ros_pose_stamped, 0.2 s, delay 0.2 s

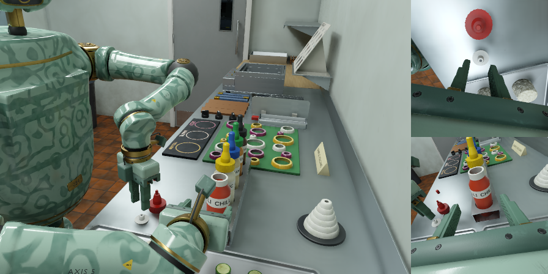R 551 -118 1022, -1 95 -30, 100 0 -1, 72. L 358 -29 942, 0 0 -100, 87 -50 0, 34. Base. Camera 666 -598 1387, -23 89 -39, 97 26 2
right_pose: {position: {x: 0.5512, y: -0.1182, z: 1.0225}, orientation: {x: -0.571, y: -0.571, z: -0.414, w: 0.420}}
right_gripper: {position: 0.0720}
left_pose: {position: {x: 0.3583, y: -0.0287, z: 0.9422}, orientation: {x: 0.866, y: 0.500, z: -0.003, w: 0.001}}
left_gripper: {position: 0.0339}
base: {forward: 0.0000, left: 0.0000, turn_left: 0.000}

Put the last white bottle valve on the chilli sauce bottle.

right_pose: {position: {x: 0.5512, y: -0.1183, z: 1.0225}, orientation: {x: -0.571, y: -0.571, z: -0.415, w: 0.420}}
left_pose: {position: {x: 0.3586, y: -0.0294, z: 0.9324}, orientation: {x: 0.866, y: 0.499, z: -0.003, w: 0.001}}
